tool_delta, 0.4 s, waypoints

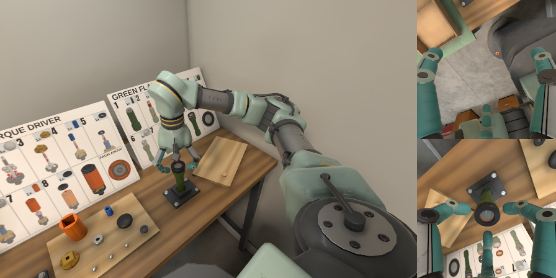R -91 440 420, 0 100 0, -94 0 34, 58, tips 0 -36 139, 32 18 139, -31 21 139. L -293 215 -61, 0 100 0, 72 0 70, 142, tips 0 82 147, 71 -41 147, -71 -41 147. Base. Head -44 39. Camera 581, 0 63 78, 100 0 0

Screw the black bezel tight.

R464458445500500455502t500498501i501500500m499499501 L500500500500500500500 B500500500 E503500
